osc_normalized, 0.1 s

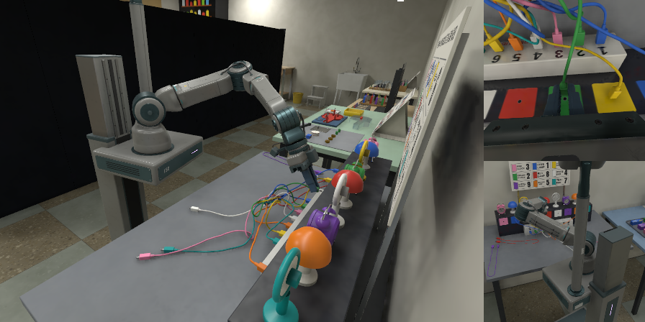R 708 -44 140, 52 -13 -84, 21 98 -2, 11. Camera 729 -752 526, -32 85 -42, 93 37 4

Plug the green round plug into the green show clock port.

[0.026, -0.007, -0.003, 0.001, -0.002, -0.010, 1.00]
